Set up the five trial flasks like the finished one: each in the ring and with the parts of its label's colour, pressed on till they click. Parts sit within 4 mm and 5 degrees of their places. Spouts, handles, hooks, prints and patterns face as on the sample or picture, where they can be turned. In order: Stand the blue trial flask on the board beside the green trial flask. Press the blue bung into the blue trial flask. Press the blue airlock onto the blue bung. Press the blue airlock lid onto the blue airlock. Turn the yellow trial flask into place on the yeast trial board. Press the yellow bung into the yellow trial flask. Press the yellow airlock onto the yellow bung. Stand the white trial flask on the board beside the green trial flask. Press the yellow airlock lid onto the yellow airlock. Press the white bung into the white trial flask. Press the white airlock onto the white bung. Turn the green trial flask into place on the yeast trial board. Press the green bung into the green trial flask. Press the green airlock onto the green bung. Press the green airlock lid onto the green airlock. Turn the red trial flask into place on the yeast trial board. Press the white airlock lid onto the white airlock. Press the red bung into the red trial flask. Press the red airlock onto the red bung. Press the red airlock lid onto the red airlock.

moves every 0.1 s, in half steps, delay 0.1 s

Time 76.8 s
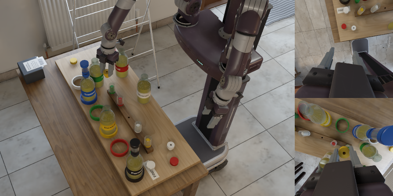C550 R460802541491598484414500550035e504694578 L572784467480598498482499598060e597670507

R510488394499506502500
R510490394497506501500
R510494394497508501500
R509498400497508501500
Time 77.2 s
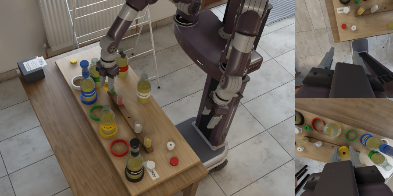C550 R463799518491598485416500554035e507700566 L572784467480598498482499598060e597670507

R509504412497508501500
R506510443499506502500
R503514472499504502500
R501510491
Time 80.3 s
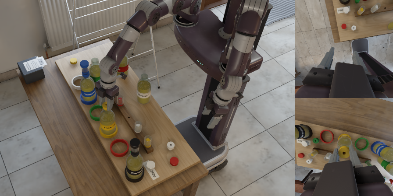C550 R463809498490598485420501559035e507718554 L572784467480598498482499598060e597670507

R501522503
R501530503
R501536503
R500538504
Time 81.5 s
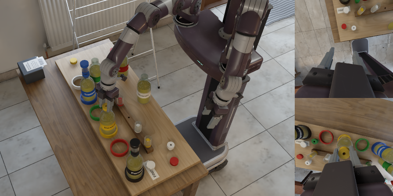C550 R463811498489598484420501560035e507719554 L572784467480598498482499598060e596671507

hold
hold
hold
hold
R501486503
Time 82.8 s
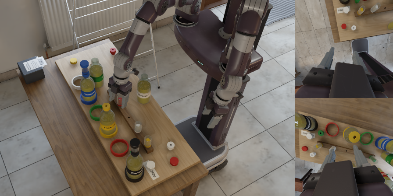C550 R480806501489598482417501556060e516705556 L572784467480598498482499598060e597670507

R582548477497486501500
R577548462497486501500
R571548452497486501500
R562546437496486500500
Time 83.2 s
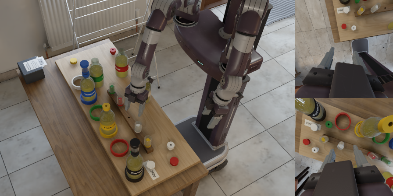C550 R498816496490597479412501547060e524708550 L572784467480598498482499598060e596670507

R552544429495488501500
R543540433495490501500
R536536440496492500500
R522526460497496501500
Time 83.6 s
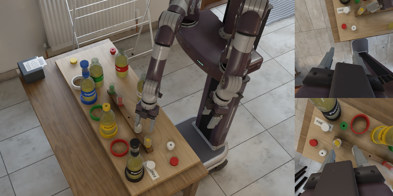C550 R510827481491597476408501539060e530721541 L572784467480598498482499598060e597670507

R511518478497498501500
R505508491
R502504497
hold
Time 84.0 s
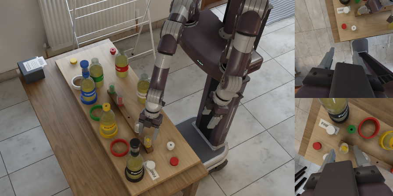C550 R513831475491596475407501537060e532728539 L572784467480598498482499598060e597670507

hold
hold
hold
hold
R501508503500498500500
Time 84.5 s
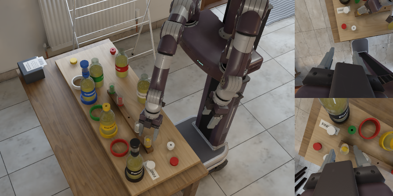C550 R513832475491596475407501537060e532729539 L572784467480598498482499598060e597670507

R501522503
R499540502
R499550502499500502500
R499542502
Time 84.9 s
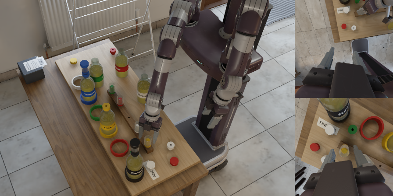C550 R513838474492596475407501536060e532734538 L572784467480598498482499598060e597670507

R501526503
R501512503
R501504503
R501500503
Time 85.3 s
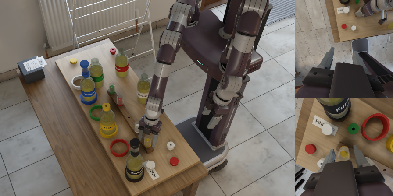C550 R513844474491596475407501536060e532740538 L572784467480598498482499598060e597670507

R501500503500500500460
R501498503500500500460
R501498503500500500460
R501498503500500500467
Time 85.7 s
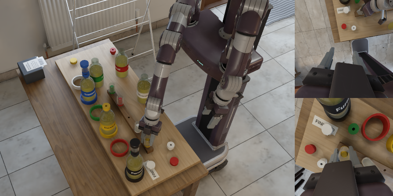C550 R513844474491596475407501536033e532740538 L572784467480598498482499598060e597670507

hold
hold
R501484503
R501468503
R498452503
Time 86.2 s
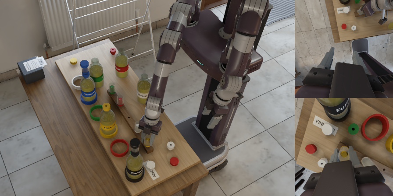C550 R513842474491596475407501536033e532739538 L572784467480598498482499598060e597670507

R493438508
R477422514500502500500
R460412523500504500500
R444412531500508500500
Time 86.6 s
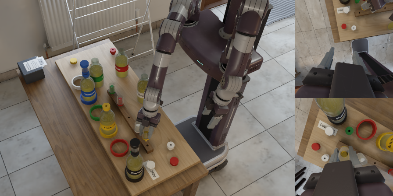C550 R510830475491596474407501537033e531727539 L572784467480598498482499598060e597670507

R433414534501510498500
R426418537501512498500
R422424540502512501500
R421428541502512501500
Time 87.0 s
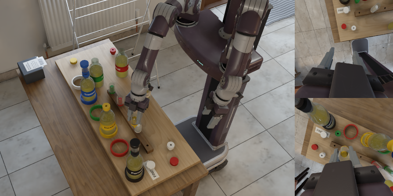C550 R495810483489596475410502544033e525713546 L572784467480598498482499598060e597670507

R419430542502514501500
R416432543500514500500
R416436543500514500500
R420444543500514500500
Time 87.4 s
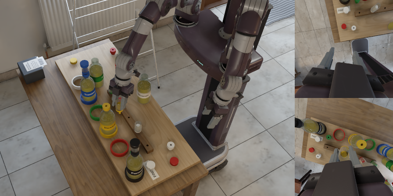C550 R477795491487596476415502552033e518705554 L572784467480598498482499598060e597670507

R428458538502512501500
R452482525502508501500
R476502513
R491508506
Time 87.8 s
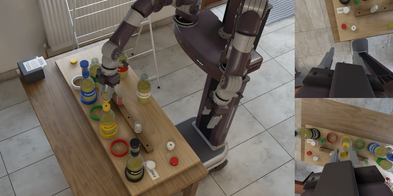C550 R464789497485596478419501559033e512703559 L572784467480598498482499598060e597670507

hold
R500498504
R500498504
hold
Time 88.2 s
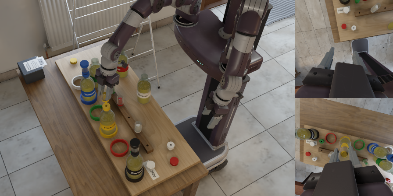C550 R463790498485596478419501559033e511704559 L572784467480598498482499598060e597670507

hold
R501510503500502500500
R502520504
R502524504502502501500
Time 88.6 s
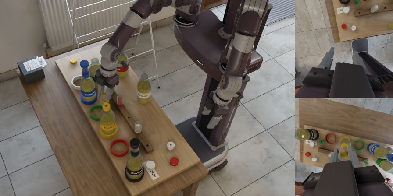C550 R463792498485596478419501559033e511704559 L572784467480598498482499598060e597670507

R502522504
R501518503
R501516503
R501508503
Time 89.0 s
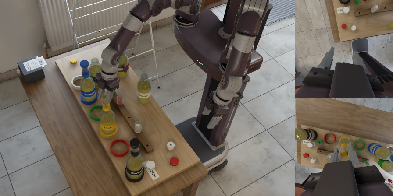C550 R463797498485597479420500560033e510707558 L572784467480598498482499598060e597670507

hold
hold
R501508503
R501518503
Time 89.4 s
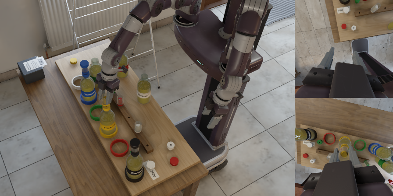C550 R463798498485597479420500560033e510708558 L572784467480598498482499598060e597670507

R501524503
R499524502
R499534502
R499542502
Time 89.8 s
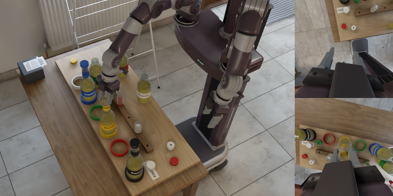C550 R463800498484596479420500560033e509710557 L573784468480598497482499598060e596670507

R499544502
R498544503501500498500
hold
hold
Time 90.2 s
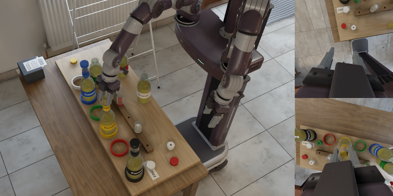C550 R463800498483596477420500560033e509710557 L573784468480598497482499598060e596670506

R500526504
R500510504
R500504504
R501500505504500498527
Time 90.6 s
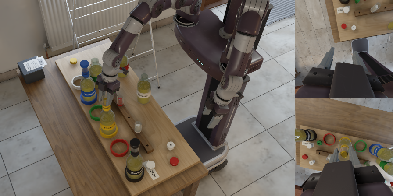C550 R463800498484596477420500560033e510709557 L572784467480598498482499598060e596671507

R503498507
hold
hold
hold
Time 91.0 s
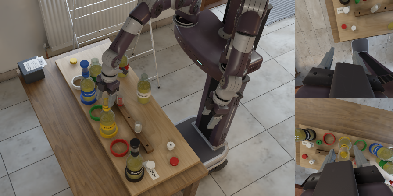C550 R463800498484596479420500560060e510709557 L572784467480598498482499598060e597670507

hold
hold
R501488503500502500500
R500476504500506500500
R505460510500516500500
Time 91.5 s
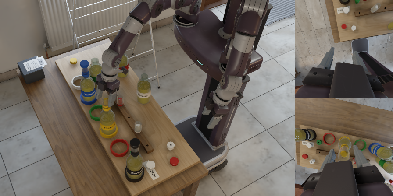C550 R463798498484597479421500561060e510709557 L572784467480598498482499598060e597670507

R512450519501526498500
R524448531501532498500
R532458543501534498500
R541474553501536498500
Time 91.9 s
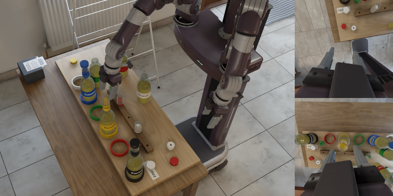C550 R466788503481597483434500575060e513700560 L572784467480598498482499598060e597670507

R544490559502536497500
R545500560502536497500
R545508560501536498500
R547516561501536498500
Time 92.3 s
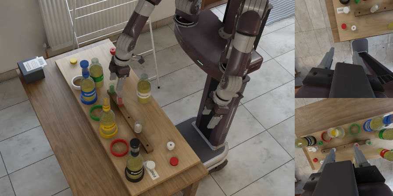C550 R476787514479597489457501590060e520690566 L572784467480598498482499598060e597670507

R548518559502536497500
R546520558502534497500
R545522557500534496500
R546524558500536496500
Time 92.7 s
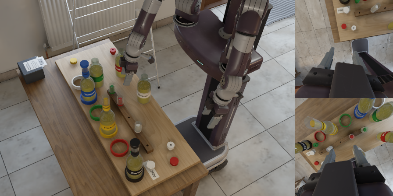C550 R485791527478597495482501598060e525685570 L572784467480598498482499598060e597670507

R546526558502536497500
R545526557501536498500
R544526555499536497500
R544528555499536497500
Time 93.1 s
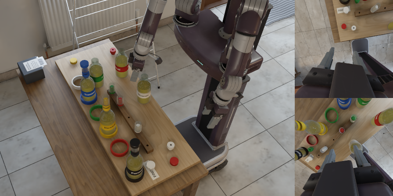C550 R495797539480598500509502600060e528684572 L572784467480598498482499598060e596670507

R543530552499534497500
R539534547499532497500
R533534541499530497500
R521526527499522497500
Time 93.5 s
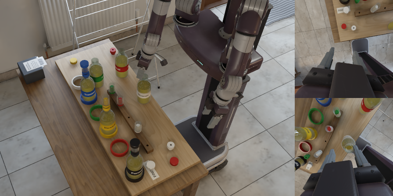C550 R504804549482598504534502594060e530685574 L572784467480598498482499598060e596670507

R509516512500512500500
R503510507500506500500
R502506504
R501502503500502500500
